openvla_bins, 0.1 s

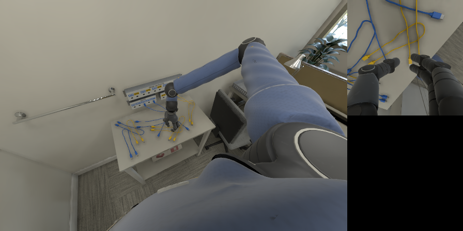R -24 92 946, -4 64 77, 80 48 -36, 25, tips 0 -25 177, 15 23 178, -15 23 178. Base. Head -27 51. Camera 911, 0 -63 -78

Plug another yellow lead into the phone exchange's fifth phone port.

132 136 126 129 117 111 41 128 128 128 128 128 128 128 128 128 128 128 128 128 128
